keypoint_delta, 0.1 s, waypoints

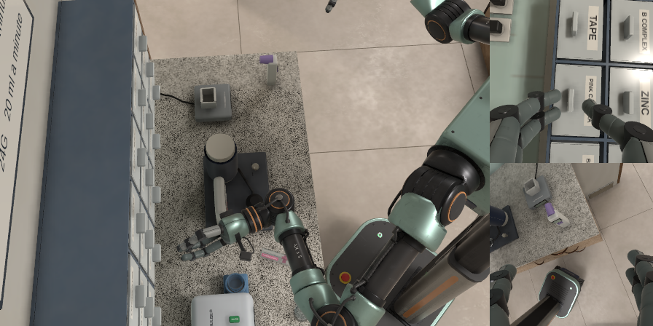R 251 1334 1168, -39 90 -20, 23 30 92, 126, tips 0 -75 146, 12 74 147, -12 74 147. L -140 1244 367, -91 -1 -42, 1 -100 0, 24, tips 0 21 146, 12 -20 146, -12 -20 146. Camera 2542, -1 91 42, 100 1 0

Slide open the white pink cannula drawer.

R500501500 L467497493500505499500496499t500500500i500500500m500500500
